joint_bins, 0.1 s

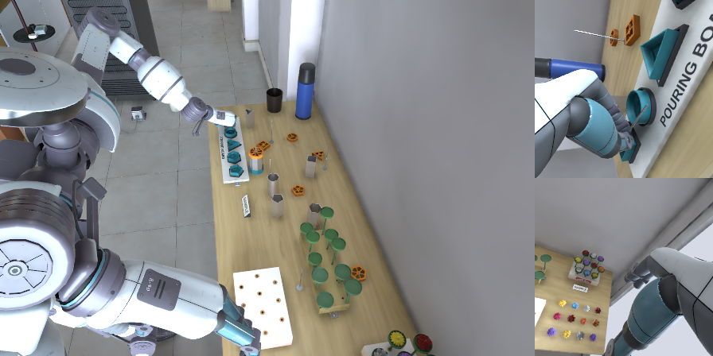R joints 127 89 -49 121 -87 113 -137, 406 -499 1447, 0 0 -100, 96 -27 0, 119, tips 21 -14 152, 30 130 154, 6 130 155. L joints 38 101 -60 120 0 -48 60, 488 681 888, 10 68 -73, -99 14 0, 0, tips 21 -44 154, 25 -63 154, 9 -55 83. Torso joints 497. Base. Camera 473 -688 1931, 10 68 -72, 99 -15 0

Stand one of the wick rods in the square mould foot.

127 129 127 128 128 127 128 255 128 128 128 128 128 128 128 128 128 117 132 138 127 131 136 133 0 128 128 128 128 128 128 128 128 128 129 128 128 128
